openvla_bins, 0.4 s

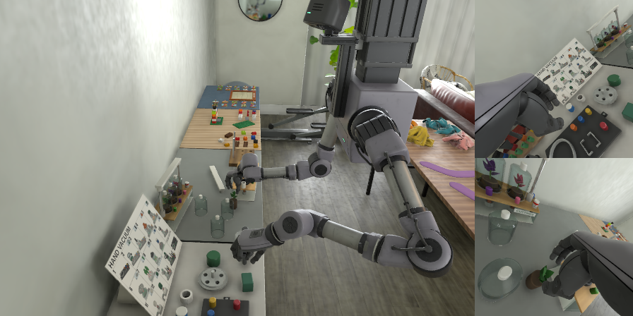R -20 158 1808, -1 89 46, -61 -37 70, 44, tips 15 18 124, 23 77 125, 5 77 125, -11 40 66, -27 38 59. L 29 303 1083, -17 85 50, 94 30 -18, 23, tips 15 -28 124, 22 -66 125, 5 -66 125, -11 -40 66, -27 -38 60. Base. Camera 1092, 1 -89 -46

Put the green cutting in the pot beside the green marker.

127 166 148 128 128 128 116 128 128 128 128 128 128 128 128 128 128 128 128 128 128 128 128 128 128 128 128 128 63 128 128 128 128 128 128 128 128 128 128 128 128 128 128 128 128 128 128
